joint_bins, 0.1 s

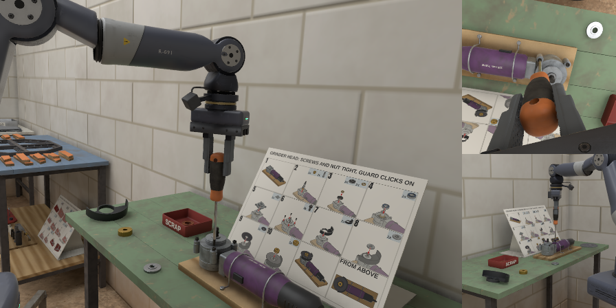R joints -6 31 60 0 89 -43, 554 57 257, 0 0 -100, -76 65 0, 31. Torso joints 453. Camera 348 -617 411, 32 93 -17, 95 -32 6

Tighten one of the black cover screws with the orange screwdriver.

128 128 128 128 127 83 0 128
